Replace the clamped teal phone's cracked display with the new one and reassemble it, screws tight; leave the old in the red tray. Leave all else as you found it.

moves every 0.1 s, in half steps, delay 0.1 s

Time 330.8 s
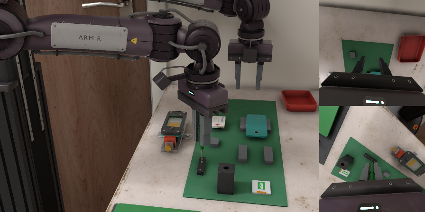C525 R518608436500600500451500587013e429541423 L556610509500600500598500480042e476539537

hold
hold
hold
R498498500
R496496500
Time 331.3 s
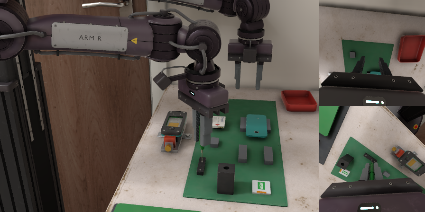C525 R518608436500600500451500587013e429541423 L556610509500600500598500480042e476539537

R496498500
R498502500
R498502500
hold
hold
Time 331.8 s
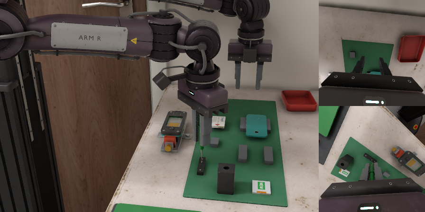C525 R517608437500600500451500587013e429541423 L556610509500600500598500480042e476539537

hold
R498498500
R498496498500500500500
R500498498
R500502498
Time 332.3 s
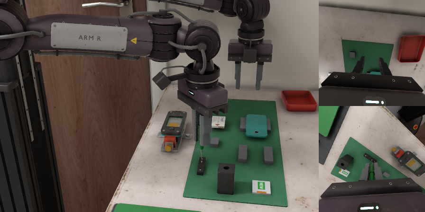C525 R517608436500600500451500587013e429541423 L556610509500600500598500480042e476539537

hold
hold
hold
hold
hold
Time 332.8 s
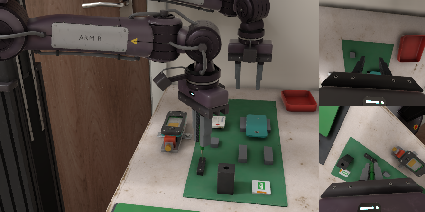C525 R518609436500600500451500587013e429541423 L556610509500600500598500480042e476539537

hold
R498500500
hold
hold
hold
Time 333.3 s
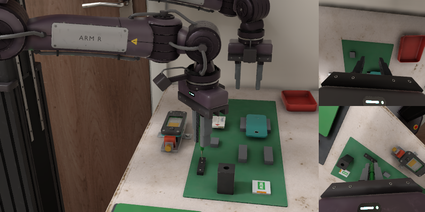C525 R518609436500600500451500587013e429541423 L556610509500600500598500480042e476539537

hold
R498500500
hold
R496500500
R492498502
R490498502
R492498500
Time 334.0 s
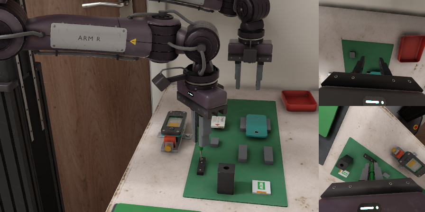C525 R517609437500600500451500587013e428541423 L556610509500600500598500480042e476539537

R494498500
hold
hold
hold
R498492498
R498486498500504500500
